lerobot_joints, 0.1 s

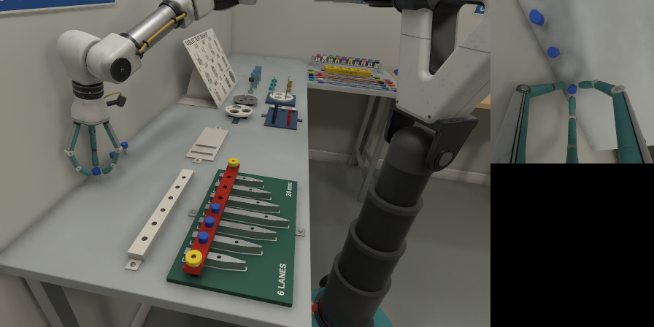R joints 85 40 -111 79 81 -63 -54, 691 -311 43, 13 -7 -99, -15 99 -9, 31, tips 0 -22 200, 19 11 199, -19 11 199. Torso joints 469. Base. Camera 539 383 473, -30 -79 -54, -95 31 7
{"j1.pos": 85.0, "j2.pos": 39.6, "j3.pos": -110.5, "j4.pos": 79.2, "j5.pos": 81.0, "j6.pos": -63.1, "j7.pos": -54.4, "grip.pos": 18, "thumb_x.pos": 0.0, "thumb_y.pos": -21.7, "thumb_z.pos": 199.6, "index_x.pos": 18.9, "index_y.pos": 11.3, "index_z.pos": 199.3, "middle_x.pos": -18.8, "middle_y.pos": 10.8, "middle_z.pos": 199.5, "t1.pos": 469.4, "forward.pos": 0.0, "left.pos": 0.0, "turn_left.pos": 0.0}

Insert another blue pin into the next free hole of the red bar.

{"j1.pos": 84.6, "j2.pos": 39.4, "j3.pos": -110.5, "j4.pos": 78.8, "j5.pos": 80.8, "j6.pos": -62.8, "j7.pos": -54.4, "grip.pos": 18, "thumb_x.pos": 0.0, "thumb_y.pos": -21.6, "thumb_z.pos": 199.6, "index_x.pos": 18.5, "index_y.pos": 11.2, "index_z.pos": 199.2, "middle_x.pos": -18.5, "middle_y.pos": 11.3, "middle_z.pos": 199.2, "t1.pos": 469.5, "forward.pos": 0.0, "left.pos": 0.1, "turn_left.pos": 0.0}
